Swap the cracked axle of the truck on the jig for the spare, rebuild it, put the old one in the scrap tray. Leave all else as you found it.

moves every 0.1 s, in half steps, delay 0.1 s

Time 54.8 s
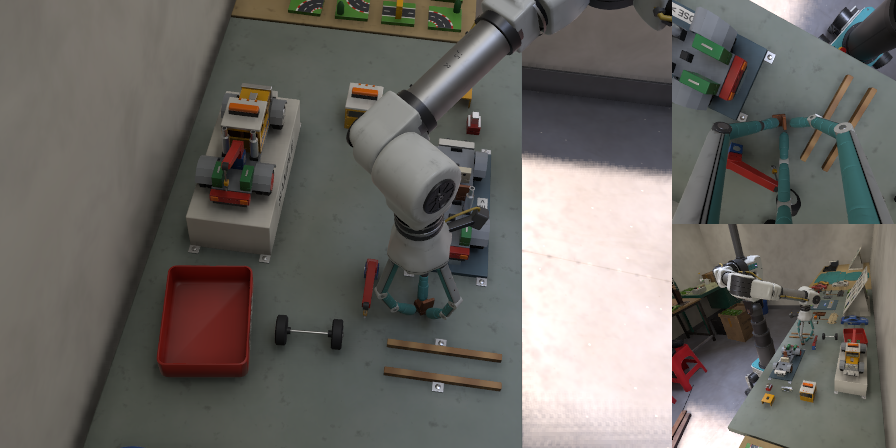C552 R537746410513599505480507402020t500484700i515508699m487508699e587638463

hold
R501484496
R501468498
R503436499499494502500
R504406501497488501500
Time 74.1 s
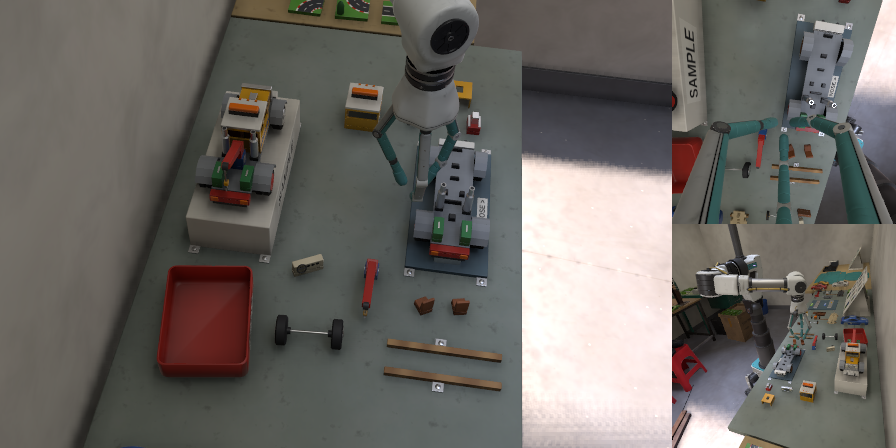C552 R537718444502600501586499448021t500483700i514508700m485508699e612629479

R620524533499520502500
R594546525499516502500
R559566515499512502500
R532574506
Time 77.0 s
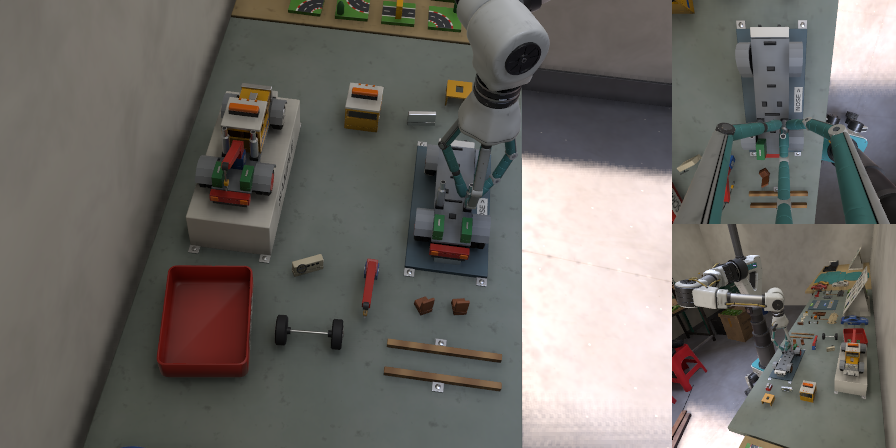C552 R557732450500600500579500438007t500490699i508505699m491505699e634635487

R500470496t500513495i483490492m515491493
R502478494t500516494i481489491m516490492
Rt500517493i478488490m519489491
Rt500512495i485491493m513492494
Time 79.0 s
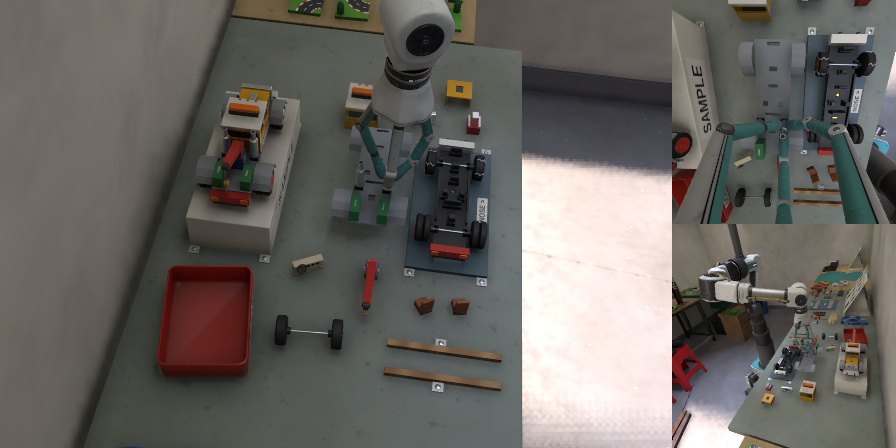C552 R525730455497600502579504439006t500490698i508505699m491505698e611633479

R475574503502498505500
R491556501
R498538499t500513495i484489492m516490493
R501520498t500504499i494496498m505497498
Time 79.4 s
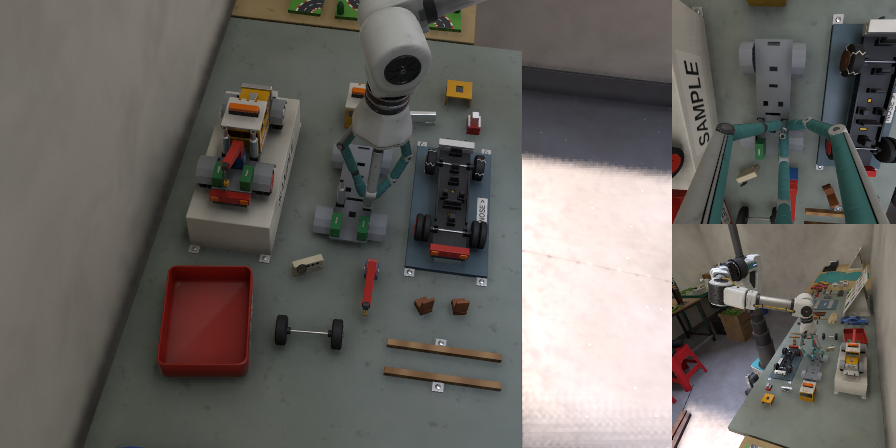C552 R520741456495600503580506440006t500490698i508505699m491505698e605640476

Rt500499500i501500500m499500500
Rt500499500i501501500m499501500
R501498496t500499500i501501500m499501500
Rt500498500i502501500m498501500
Rt500497500i503502500m497501500
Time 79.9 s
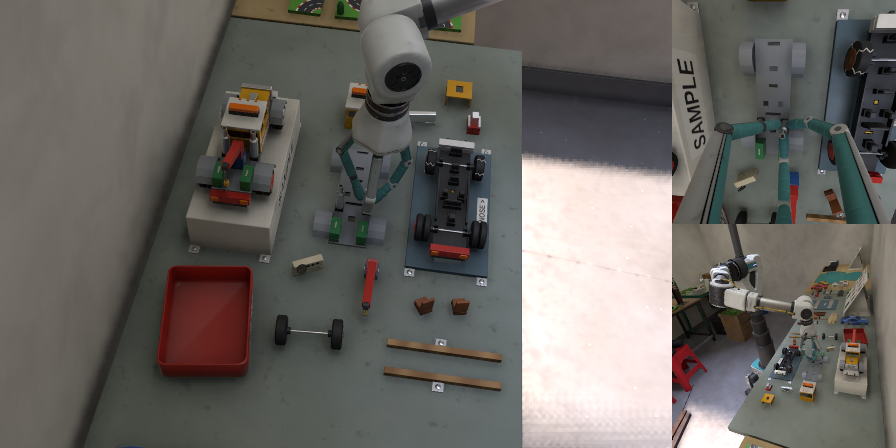C552 R520743456494600503580506440011t500488699i510506699m489506699e605641476

Ri502501500m498501500
Rt500498500i503502500m498501500
Rt500498500i503501500
Rm499501500
Rm499501501
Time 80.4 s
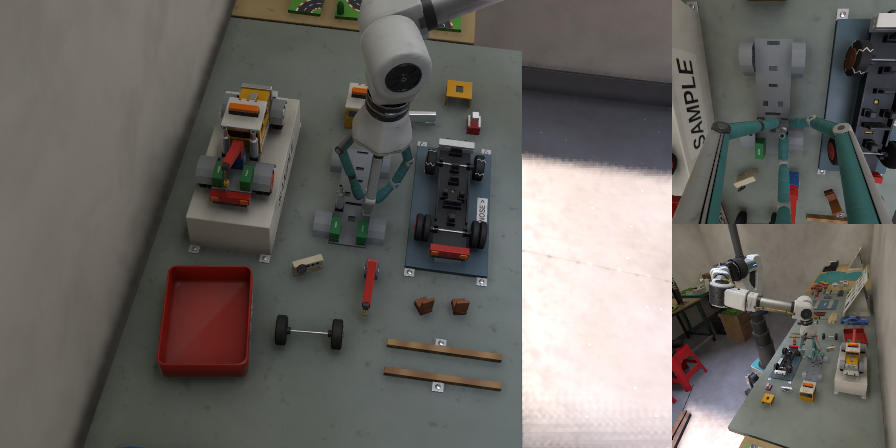C552 R520743455494600503580506440020t500484699i514508699m486508699e605641476

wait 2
R501494498
R501488498t500499501
R501478498
R501468498t500497500i503502500m497502500
R501456496t500492500i508505501m492505500
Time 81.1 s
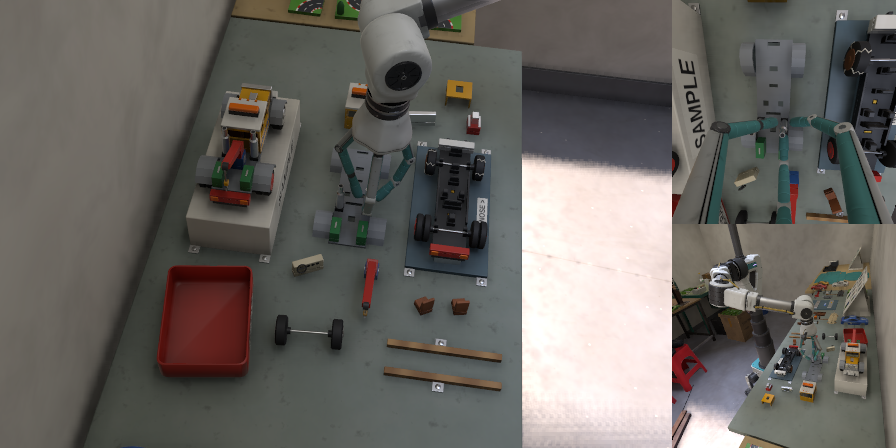C552 R520742456494600503580506440022t500482700i515508699m485508700e605641476

R501446496t500487500i512507501m488507500
R503442497501492498500t500484500i514508500m486508500
R504438500501486498500t500483500i515509500m485508500
R509442504501478498500t500483500i515509500m485509500
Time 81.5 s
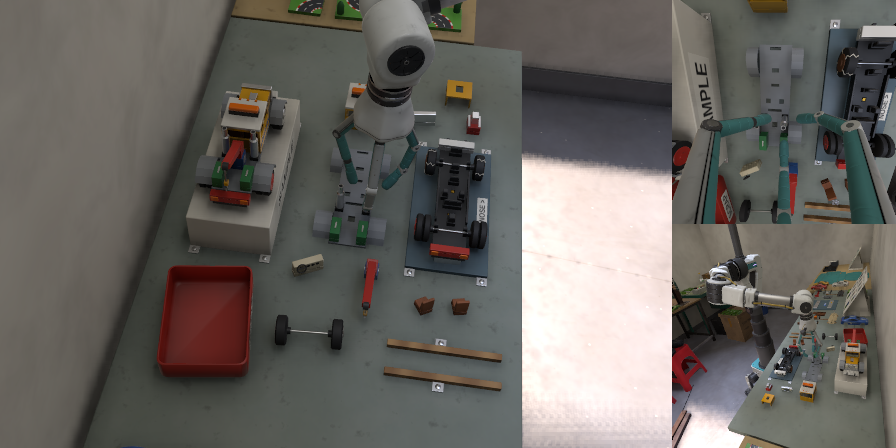C552 R520735456494600503580507441050t500468700i527516700m473516700e606638477

R516444509501474498500t500483500i515509500m485509500e518476509
R526452517501472498500t500484500i515508500m485509500e527478513
R534462522501472496500t500484500i515508500m485509500
R539472527501472498500t500489500
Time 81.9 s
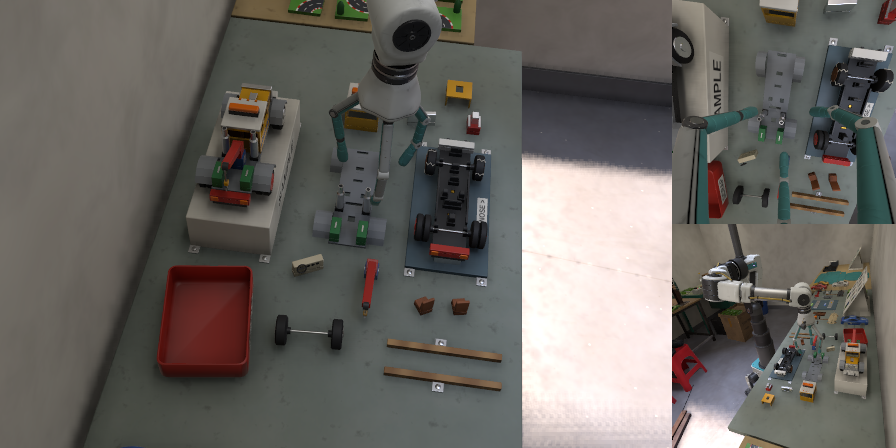C552 R522727457495600503587506451095t500446700i546527700m454527700e609634478

R543482528501472498500i505503499
R546490531501472498500
R546494531499472497500
R546496531500472496500
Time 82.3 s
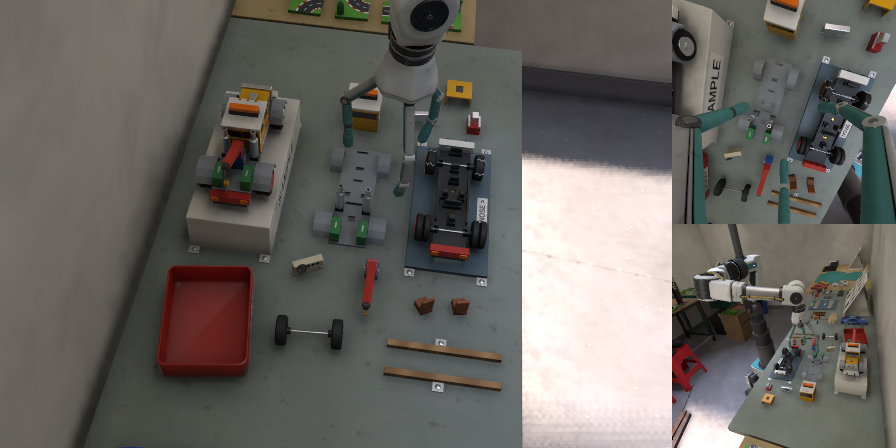C552 R528723462495600502594505465117t500435700i556532699m444533700e616632481

R546496531501472496500
R547496532501472498500
R547498532501472498500
R547498532501472498500
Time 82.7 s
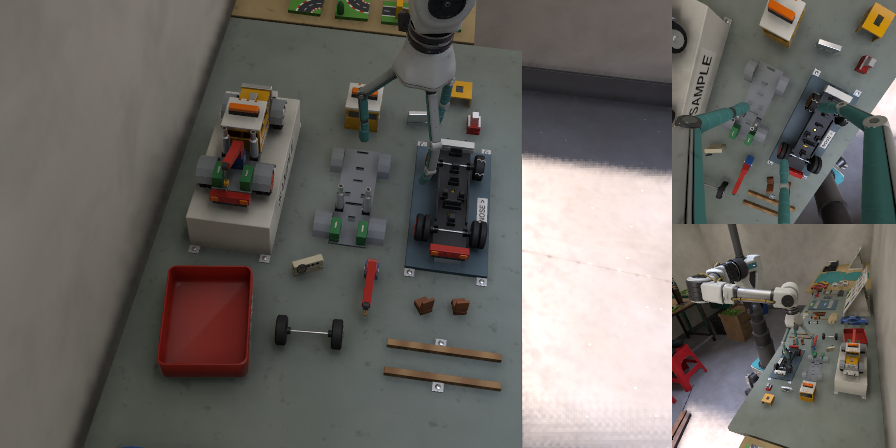C552 R535723467497600502598504479118t500435700i556532699m444533700e623632484

R547498532499472497500
R546498531499470497500
R547496532499472497500
R546498531501472498500
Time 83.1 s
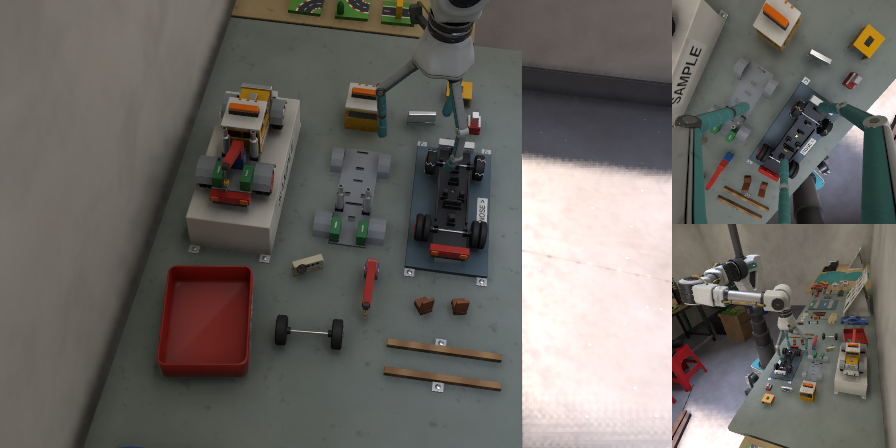C552 R542723472497600501600503495118t500435700i556532699m444533700e630633486

R546498531501472498500
R546502531501472498500
R544508531501470498500
R542518530501472498500
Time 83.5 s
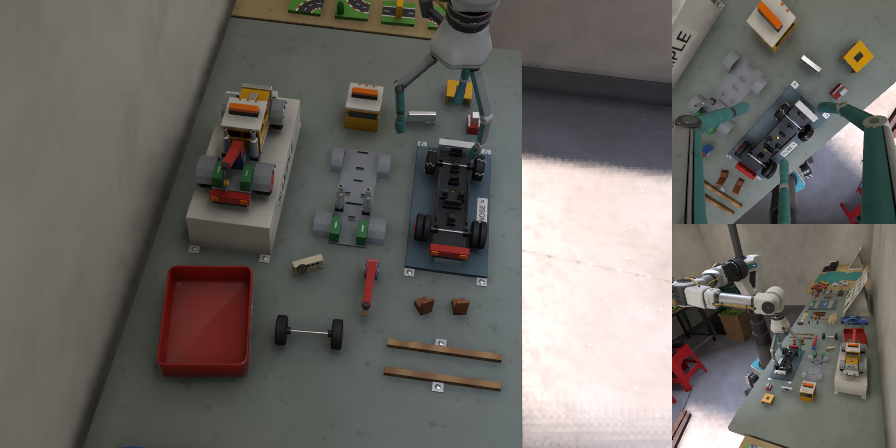C552 R549724477498600501600502510118t500435700i556532699m444533700e637634487

R537528526501472498500e531506504
R529536518499472497500
R521544513499472497500
R514548508499474497500
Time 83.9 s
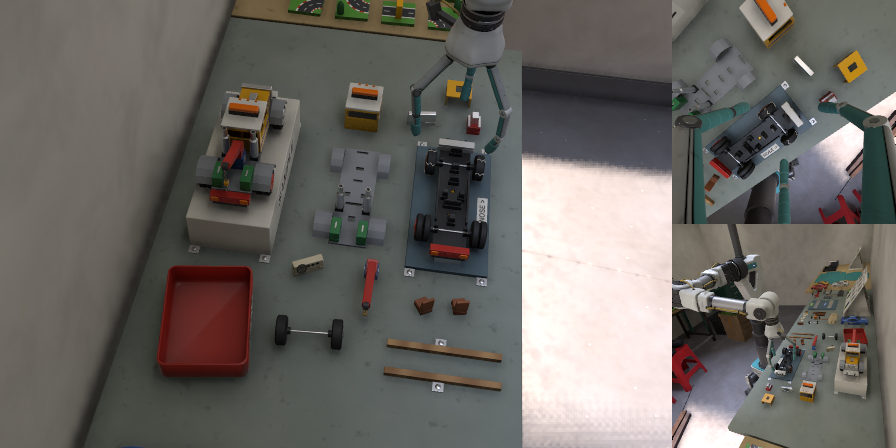C552 R555727482499600501597501525118t500435700i556532699m444533700e642635488

R507550503500480500500
R504548500500486500500
R503544497
R501536498
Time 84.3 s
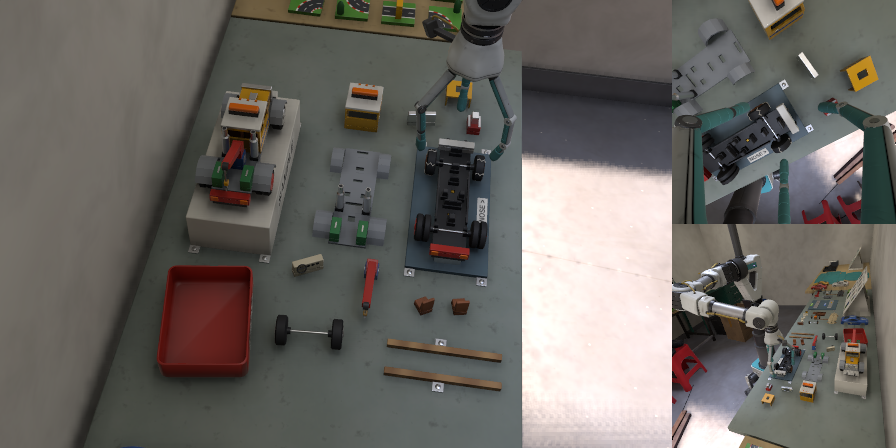C552 R556735483500600500593500536118t500435700i556532699m444533700e642637488

R501530498
R501520498
R501514496
hold
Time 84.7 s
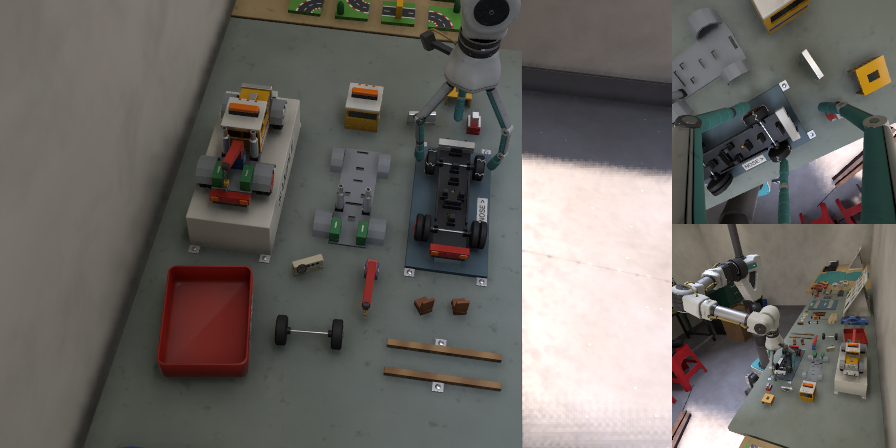C552 R556741483500600500593500538118t500435700i556532699m444533700e641639488

hold
hold
hold
Rt500502500i497498501m501499500
Rt500504500i495497501m503498500
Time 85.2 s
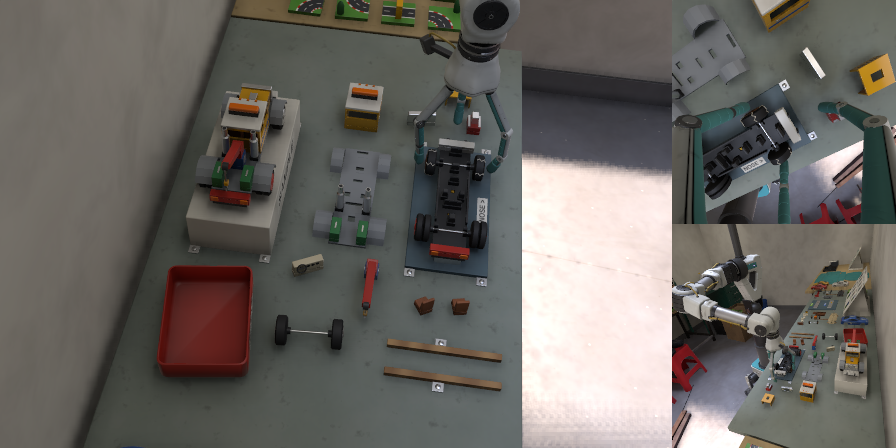C552 R556742483500600500593500537118t500435700i556532699m444533700e641640487

Ri495498500
Rt500504500i497498500m503498500
Rt500504500m504498500
Rt500502500i498499500m503498500
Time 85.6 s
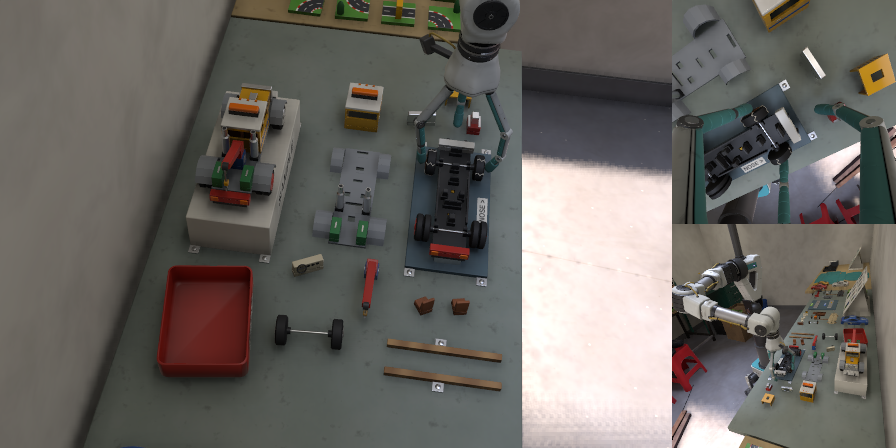C552 R556742483500600500593500538107t500440700i551529700m447531700e641640487

Rt500501500i499500500m501499500
Rt500502500i498499500m502498500
Ri498499500
hold
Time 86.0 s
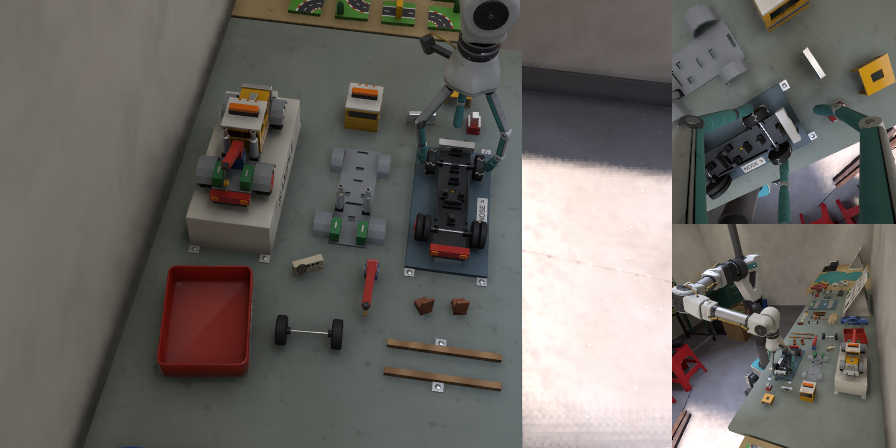C552 R556742483500600500593500538104t500441700i549528700m449530700e641640487

R501494496t500502500i498499500m503498500
R501490496
R501482498t500503500
R501474498
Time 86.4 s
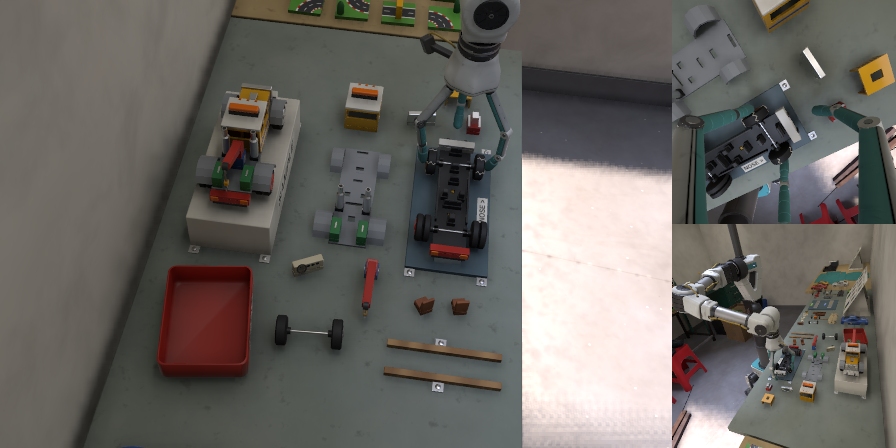C552 R556741483500600500593500538102t500442700i547527700m449530700e641639488

R501468498t500502500m502498500
R501468496m501498500
R501472496
R501480498t500501500
